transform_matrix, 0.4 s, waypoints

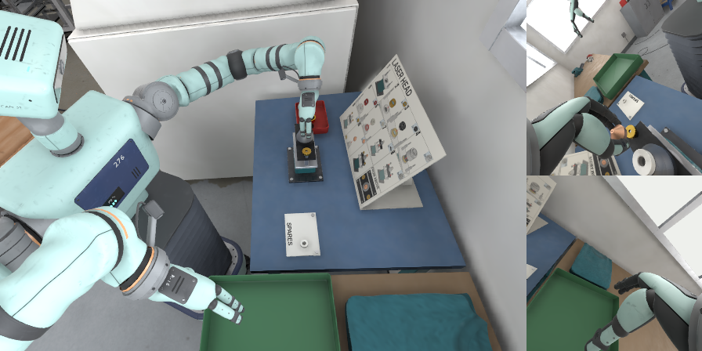R 480 -138 351, 0 0 -100, 100 0 0, 81, tips 13 -10 103, 18 89 104, 3 90 105. L 460 376 218, 1 0 -100, -34 94 0, 21, tips 13 -22 104, 17 -55 105, 4 -56 105. Base. Camera 636 -160 801, -32 48 -82, 91 41 -11
right matrix: 0.000 1.000 -0.003 0.480 1.000 0.000 0.001 -0.138 0.001 -0.003 -1.000 0.351; gripper: 0.081; thumb: 0.013 -0.010 0.103; index: 0.018 0.089 0.104; middle: 0.003 0.090 0.105
left matrix: -0.941 -0.339 0.009 0.460 -0.339 0.941 0.003 0.376 -0.010 0.000 -1.000 0.218; gripper: 0.021; thumb: 0.013 -0.022 0.104; index: 0.017 -0.055 0.105; middle: 0.004 -0.056 0.105
base: 0.000 0.000 0.000

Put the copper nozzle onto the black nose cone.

right matrix: 0.000 1.000 -0.002 0.480 1.000 0.000 0.000 -0.139 0.000 -0.002 -1.000 0.351
left matrix: -0.736 -0.678 0.000 0.448 -0.678 0.735 0.003 0.410 -0.002 0.003 -1.000 0.216; gripper: 0.007; thumb: 0.015 -0.038 0.100; index: 0.017 -0.045 0.102; middle: 0.003 -0.052 0.103
